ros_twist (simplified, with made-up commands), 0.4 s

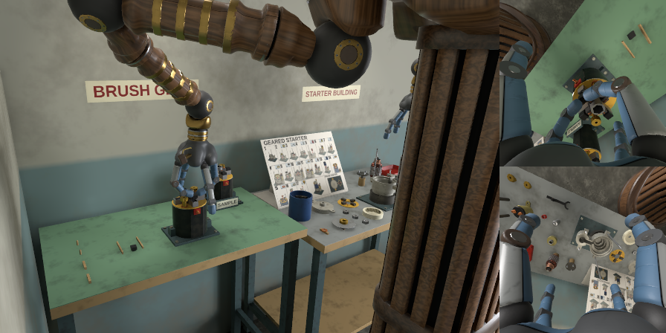R 390 -636 1060, 0 0 -100, 44 90 0, 195, tips 0 -110 179, 109 0 179, 0 109 179, -109 0 179. L 512 335 949, 0 7 -100, 6 100 7, 11, tips 0 15 163, 121 0 174, 0 -15 163, -121 0 175. Base. Camera -393 791 1373, 77 -56 -31, -58 -81 3

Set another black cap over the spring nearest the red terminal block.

right_twist: {linear: {x: 0.000, y: 0.000, z: 0.000}, angular: {x: 0.00, y: 0.00, z: 0.00}}
right_gripper: {position: 0.195}
right_thumb: {thumb_x: 0.000, thumb_y: 0.000, thumb_z: 0.000}
right_index: {index_x: 0.000, index_y: 0.000, index_z: 0.000}
right_middle: {middle_x: 0.000, middle_y: 0.000, middle_z: 0.000}
right_ring: {ring_x: 0.000, ring_y: 0.000, ring_z: 0.000}
left_twist: {linear: {x: -0.001, y: 0.002, z: -0.015}, angular: {x: 0.00, y: 0.00, z: 0.00}}
left_gripper: {position: 0.000}
left_thumb: {thumb_x: 0.000, thumb_y: 0.000, thumb_z: 0.000}
left_index: {index_x: 0.000, index_y: 0.000, index_z: 0.000}
left_middle: {middle_x: 0.000, middle_y: 0.000, middle_z: 0.000}
left_ring: {ring_x: 0.000, ring_y: 0.000, ring_z: 0.000}
cmd_vel: {linear: {x: 0.000, y: 0.000}, angular: {z: 0.000}}
